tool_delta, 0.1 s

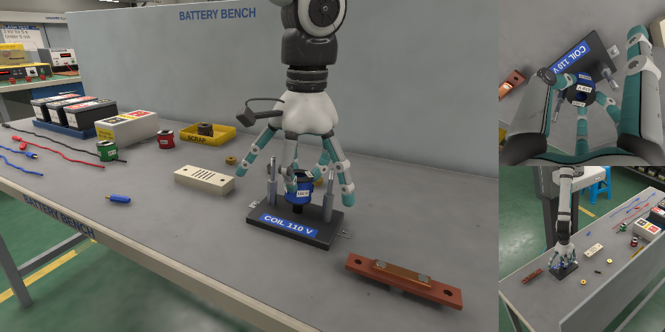R 83 223 428, 0 100 0, 50 0 87, 42, tips 0 -28 146, 97 -31 142, 17 24 146, -17 25 146, -89 -29 145. Base. Camera 1128, 0 42 91, 100 1 0

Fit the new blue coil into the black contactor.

R499500504500500500485t500515493i500500500m491489494r508489495l500500500 B500500500
